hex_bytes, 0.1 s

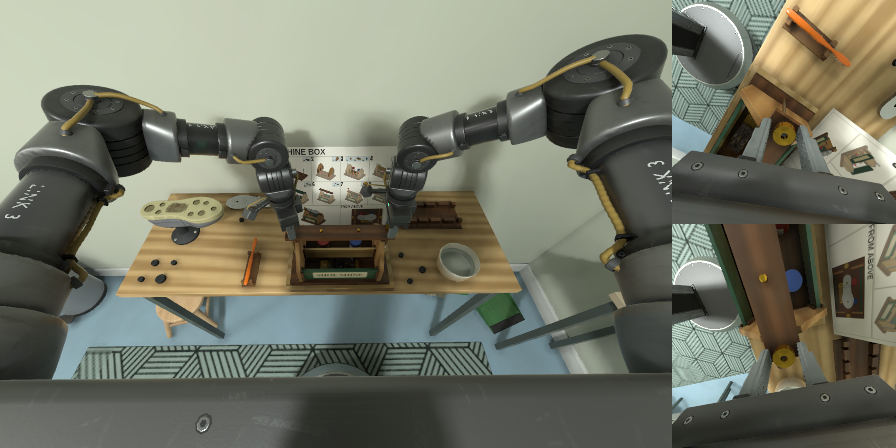R 158 565 406, 0 100 0, 0 0 100, 37. L -134 567 402, 0 100 0, -39 0 92, 37. Base. Camera 1554, 0 80 60, 100 0 0

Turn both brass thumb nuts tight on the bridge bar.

7FA7FE80B801802524AA780A8047FE80480451BAAB800800800
